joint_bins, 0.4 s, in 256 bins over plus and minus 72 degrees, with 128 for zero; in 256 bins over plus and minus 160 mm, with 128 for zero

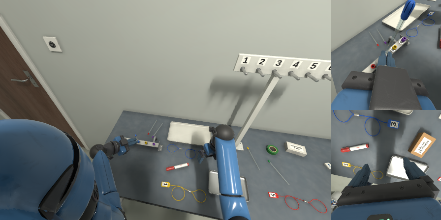R joints -26 26 86 3 -109 165, 538 16 142, 3 7 -100, 67 -74 -3, 94. L joints 55 -1 94 60 -78 -102, 465 433 98, 83 -29 -48, -48 -82 -33, 6. Torso joints 725. Base. Head 28 44. Camera 102 38 855, 63 33 -70, 47 -88 0

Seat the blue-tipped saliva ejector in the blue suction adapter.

128 128 128 128 128 128 255 132 131 118 139 125 118 17 128 128 128 128 128 128
